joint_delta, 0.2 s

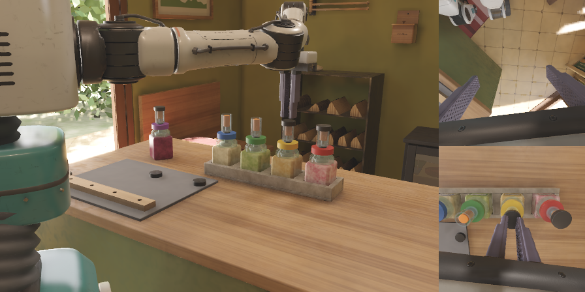R joints 92 89 -76 60 -98 103 31, 318 -715 212, 0 0 -100, -88 -48 0, 16. L joints -28 134 53 127 129 -79 63, 316 197 289, 0 0 -100, 0 100 0, 128. Torso joints 385. Base. Camera -701 -144 439, 91 -33 -27, -34 -94 0

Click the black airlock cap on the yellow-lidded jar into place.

R495502497502505493501500 B500500500
